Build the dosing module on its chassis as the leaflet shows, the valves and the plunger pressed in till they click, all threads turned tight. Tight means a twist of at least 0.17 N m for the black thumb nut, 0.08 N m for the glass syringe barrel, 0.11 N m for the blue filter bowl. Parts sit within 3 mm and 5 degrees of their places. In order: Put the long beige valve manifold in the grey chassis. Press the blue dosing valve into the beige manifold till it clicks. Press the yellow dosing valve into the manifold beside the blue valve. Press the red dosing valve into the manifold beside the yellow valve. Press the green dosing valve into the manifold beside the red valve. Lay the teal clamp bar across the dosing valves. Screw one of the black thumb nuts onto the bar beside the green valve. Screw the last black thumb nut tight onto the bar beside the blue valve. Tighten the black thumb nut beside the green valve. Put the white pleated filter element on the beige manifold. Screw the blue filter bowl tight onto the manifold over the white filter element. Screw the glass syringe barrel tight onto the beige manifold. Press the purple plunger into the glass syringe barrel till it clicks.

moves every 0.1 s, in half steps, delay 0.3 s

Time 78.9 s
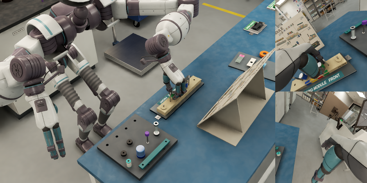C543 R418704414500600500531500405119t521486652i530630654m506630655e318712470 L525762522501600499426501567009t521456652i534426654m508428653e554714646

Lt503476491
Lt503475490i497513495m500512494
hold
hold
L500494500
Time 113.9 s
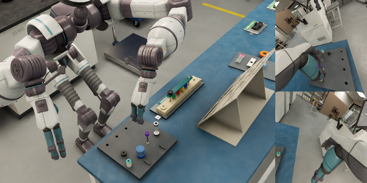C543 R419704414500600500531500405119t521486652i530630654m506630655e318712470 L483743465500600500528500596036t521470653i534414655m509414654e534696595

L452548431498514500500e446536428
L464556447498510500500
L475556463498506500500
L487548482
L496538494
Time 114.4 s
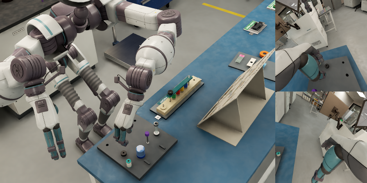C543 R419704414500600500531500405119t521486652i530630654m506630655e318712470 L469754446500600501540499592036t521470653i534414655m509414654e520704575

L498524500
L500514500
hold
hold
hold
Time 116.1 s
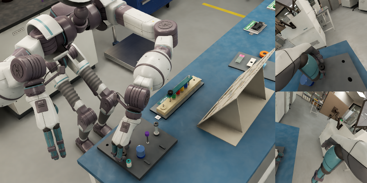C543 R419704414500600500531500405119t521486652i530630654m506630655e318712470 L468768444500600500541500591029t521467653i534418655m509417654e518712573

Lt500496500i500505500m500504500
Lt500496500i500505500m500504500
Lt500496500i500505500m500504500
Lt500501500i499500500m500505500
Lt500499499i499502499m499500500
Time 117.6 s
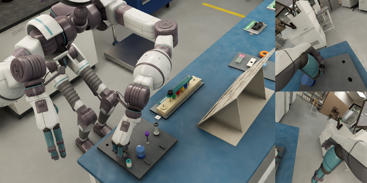C543 R419704414500600500531500405119t521486652i530630654m506630655e318712470 L469764444500600500540500592015t522460653i534426655m509425654e519710574

L548444563502462500500t500488496i499507497m500505498
L556454572502458500500t501487496
L560464576502456500500e542438577
L560470578502454500500e536438577
L560474580502454500500i498507498e532448575
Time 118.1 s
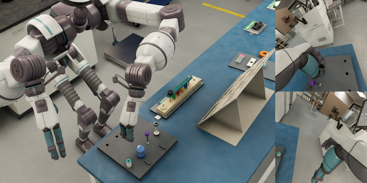C543 R419704414500600500531500405119t521486652i530630654m506630655e318712470 L479749458500600500514500599014t521460653i534427654m509425654e529695588

L560480580502454500500e528456573
L562482578502452500500
L562486580502452500500
L562490580504452498500e518468565
L562490580504452498500e514470560
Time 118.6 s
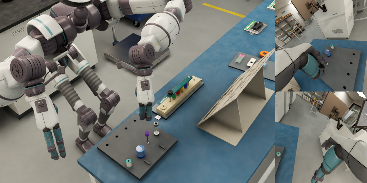C543 R419704414500600500531500405119t521486652i530630654m506630655e318712470 L496742480499600499468501595014t522460653i534426655m509425654e538682608

L562492580504452498500e510470556
L562496580502452500500e512482556
L564494580502452500500e508480552
L564500580504452500500e508484550
L562498580504452498500e507484548
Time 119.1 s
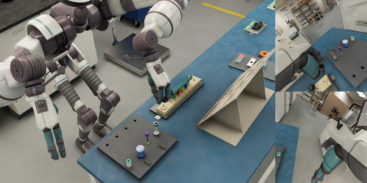C543 R419704414500600500531500405119t521486652i530630654m506630655e318712470 L510740499500600499435501576014t522460653i534426655m509425654e542676625

L562500580504452498500e507490546
L562502580504452500500e507494546
L564502580504452500500e507494546
L562504580504452500500e507498544
L562506580504452500500e505498542
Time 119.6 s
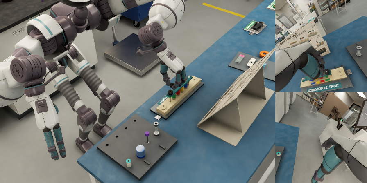C543 R419704414500600500531500405119t521486652i530630654m506630655e318712470 L528740521500600499408500538014t522460653i534426655m509425654e545673639

L558512574504456500500e505504536
L550516564502460498500e505506530
L541522549502470498500e505510522
L527524535504480500500t500488497
L515524520504488500500
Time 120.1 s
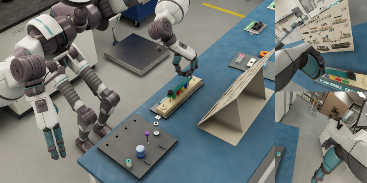C543 R419704414500600500531500405119t521486652i530630654m506630655e318712470 L541742539500600499400500504014t522460653i534426655m509425654e547674650

L506518508502494500500
L502512500
hold
hold
hold
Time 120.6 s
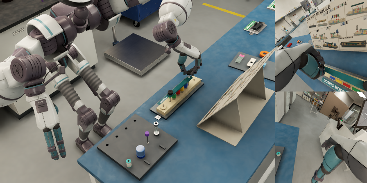C543 R419704414500600500531500405119t521486652i530630654m506630655e318712470 L546747544500600500400500493014t521460653i534426655m509425654e548676652

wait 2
L502504500
L502508500
L502510500
L500510500
L500510500
L500508502
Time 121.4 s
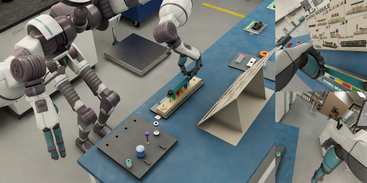C543 R419704414500600500531500405119t521486652i530630654m506630655e318712470 L546748544500600500400500493014t521460653i534426655m509425654e548677652

hold
L500500500
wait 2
L500506500
L500512502500506500500
L500510502500538500500e503504540
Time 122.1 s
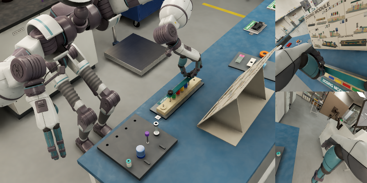C543 R419704414500600500531500405119t521486652i530630654m506630655e318712470 L546750544500600500400500493014t521460653i534426655m509425654e548678652

L500504500498574500500e506514580
L500504502498594500500
L502504502498598500500e505538604
L502504502498596502500
L502502500498592502500e499538584
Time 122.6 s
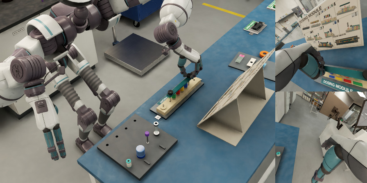C543 R419704414500600500531500405119t521486652i530630654m506630655e318712470 L546751544500600500404500526014t521460653i534427654m509425654e549681664

L502502500496586502500
L502502500496582502500e498530550
L502500500496570502500
L502494500498540502500
L500490498
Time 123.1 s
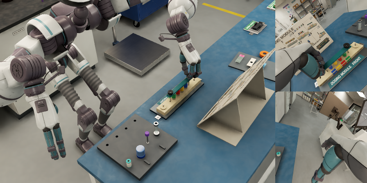C543 R419704414500600500531500405119t521486652i530630654m506630655e318711470 L546751544501600501452500588014t521460653i534427654m509425654e549689682

L500490498
hold
L500490500498502500500
hold
Lt499487496i499506498m499505498
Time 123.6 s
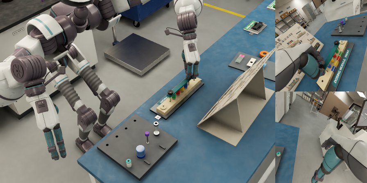C543 R419704414500600500531500405119t521486652i530630654m506630655e318711470 L546751544500600500475500597014t521461653i534427655m509425654e549691684

hold
L500494498t500491498i499504499m500503499
L502500498t500498500i500501500m501501500
L508502496500498500500t500501500i500499500m501499500
L524502489500494500500e500492488
L539504479500492500500t500500499i500498500m500498500
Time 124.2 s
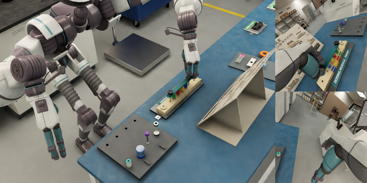C543 R419704414500600500531500405119t521486652i530630654m506630655e318711470 L546751544500600500476500597015t521462654i534427655m509425654e549692684

L537504463500492500500m500498500
L519504453500492500500t500497499i500496500m500496500
L495502452500490500500t501499499i500491500m500492500
L475502463502490498500t503503499i500489500m500491500
L463502483502490498500t504505499
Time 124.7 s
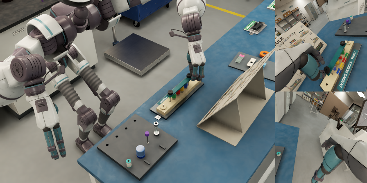C543 R419704414500600500531500405119t521486652i530630654m506630655e318712470 L553751538500600500470500595024t519468654i534424655m509423654e550690678

L462504503500490500500t505507500e498488498
L471504525500490500500t505508501e495490518
L485504538500490500500t503509502
L505504542500490500500t500510502
L523504537500490500500t496509501
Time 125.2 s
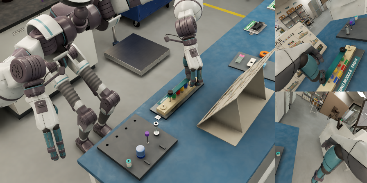C543 R418704414500600500531500405119t521486652i530630654m506630655e318711470 L546751534500600500462500593032t524466651i534414655m509414654e550687673

L535504521502490500500t494506501
L542504503502490500500t493502500
L537504483502490500500t494498500
L523506469500490500500t496494500e503490468
L503504462500492500500t498492500
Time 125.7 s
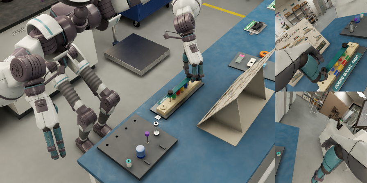C543 R419704414500600500531500405119t521486652i530630654m506630655e318712470 L551750541500600500454501589046t523480654i534414655m509414654e550689679

L485504466500492500500t502489499
L469504479500490500500t506490499
L460504495500488500500t511493500
L460504515500488500500t514500501
L473504531502490500500t510506502
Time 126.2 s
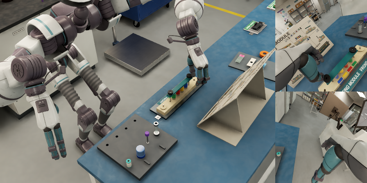C543 R419704414500600500531500405119t521486652i530630654m506630655e318712470 L551751534500600499447501585030t513464651i534414655m509414654e550687672

L495504542502490500500t505509502e495496532
L515504540500490500500t500509502
L531504529500490500500t496509502
L542506513502490502500t492507501
L544508493502490500500t490502500
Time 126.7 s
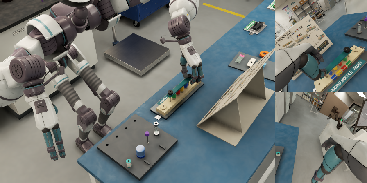C543 R418704414500600500531500405119t521486652i530630654m506630655e318712470 L547751540501600499441501580034t532467653i534414655m509414654e549686676

L535508477502490500500t489494499
L517506465500490500500t491487498
L495504460500490500500t497484498e501484454
L475502469500490498500t504484498
L460502487500490498500t508489499
